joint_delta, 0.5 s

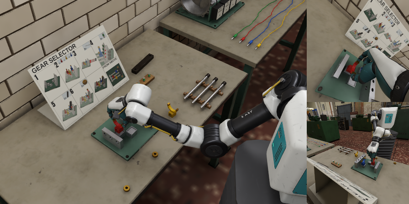R joints 34 -4 84 -22 -85 27, 593 -255 961, 0 0 -100, 86 -50 0, 29, tips 15 16 124, 16 76 126, 6 45 63, -10 43 56, -22 41 51. Torso joints 395. Base. Camera 343 569 1954, 9 -69 -72, -99 -14 1

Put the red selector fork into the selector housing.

R498501476493514520485t502522495i502477495m500500500r500500500l500500500 B500500500
